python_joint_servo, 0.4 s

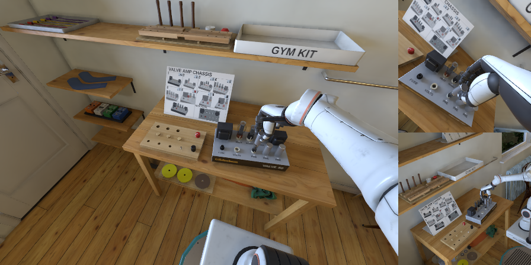R joints -2 -18 128 5 37 -32, 518 70 193, 4 1 -100, 97 26 4, 18, tips 22 45 176, 34 85 178, 8 85 178, -15 60 80, -31 59 73. Torso joints 434. Base. Head 19 47. Camera 15 182 680, 64 22 -73, 32 -95 0
arm.servo_j([-0.039, -0.321, 2.241, 0.094, 0.650, -0.562])
arm.gripper.move(0.018)
arm.move_thumb(0.022, 0.045, 0.176)
arm.move_index(0.034, 0.085, 0.178)
arm.move_middle(0.008, 0.085, 0.178)
arm.move_ring(-0.015, 0.060, 0.080)
arm.move_little(-0.031, 0.059, 0.073)
torso.move(0.434)
base.move(0.000, 0.000, 0.000)
head.move(0.329, 0.824)

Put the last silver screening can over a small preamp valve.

arm.servo_j([-0.036, -0.291, 2.252, 0.122, 0.622, -0.575])
arm.gripper.move(0.004)
arm.move_thumb(0.025, 0.078, 0.164)
arm.move_index(0.031, 0.067, 0.171)
arm.move_middle(0.008, 0.068, 0.170)
arm.move_ring(-0.015, 0.061, 0.079)
arm.move_little(-0.030, 0.059, 0.073)
head.move(0.328, 0.824)
